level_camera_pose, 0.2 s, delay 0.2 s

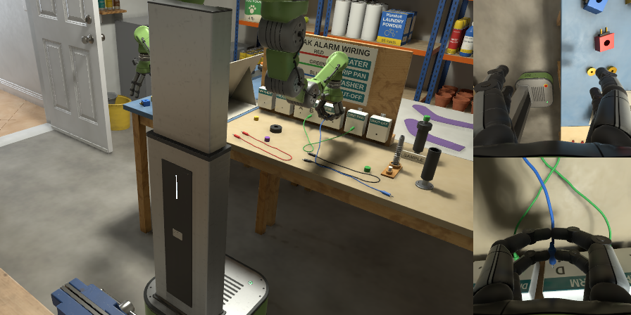R 435 646 1660, 0 100 -1, -75 0 66, 0, tips 18 -7 130, 18 5 131, -18 10 129, -18 -11 129. L -391 617 1841, 0 100 0, 65 0 76, 126, tips 18 74 147, 18 -74 147, -18 -74 147, -18 74 147. Base. Camera 746, 2 46 89, 100 -5 0
R609662665500600499425500566000t500500500i500500500m500500500r500500500 L402654710500600500565500576126t500500500i500500500m500500500r500500500 B500500500

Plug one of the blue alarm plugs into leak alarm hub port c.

R601672677500600499419500559000t500517487i500474479m500476483r500524483
